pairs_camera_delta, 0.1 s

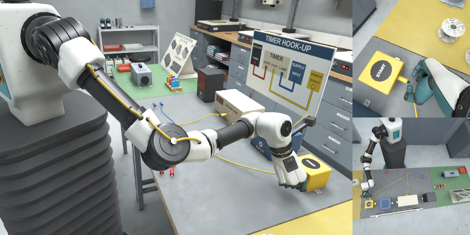R 362 190 775, 22 46 86, 35 78 -51, 15, tips 17 26 106, 17 68 107, 7 43 72, -10 41 63, -22 39 56. Base. Camera 567, 1 -89 -46

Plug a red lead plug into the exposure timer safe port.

position x=-28 y=-10 z=-18 rotation rx=-2.6 ry=+7.2 rz=-0.9 grip=-1 thumb thumb_x=+0 thumb_y=+1 thumb_z=+0 index index_x=+0 index_y=+0 index_z=+0 middle middle_x=+0 middle_y=+0 middle_z=+0 ring ring_x=+0 ring_y=+0 ring_z=+2 little little_x=+1 little_y=-1 little_z=+4 | base forward=+0 left=+0 turn_left=+0.0
